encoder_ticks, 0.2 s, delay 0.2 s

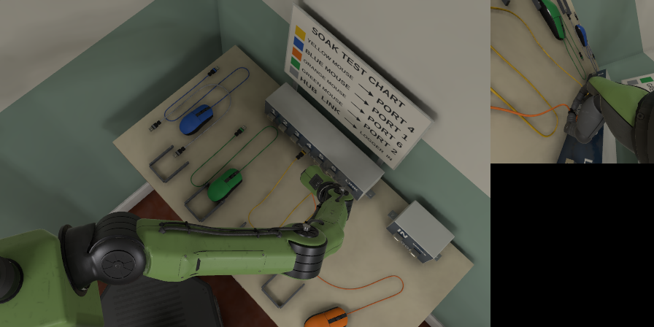R joints -47 68 60 28 28, 226 -656 41, 18 -41 -89, 87 49 -5, 3, tips 19 34 106, 19 58 108, 6 45 63, -10 43 56. Torso joints 806. Base. Camera -136 -347 1376, 34 -8 -94, -27 -96 -1
1512,2818,2733,2361,2364,3,19,34,106,19,58,108,6,45,63,-10,43,56,806,0,0,2048

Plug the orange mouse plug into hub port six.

1529,2805,2725,2353,2340,0,19,43,101,20,48,102,6,45,62,-10,42,56,808,0,0,2048
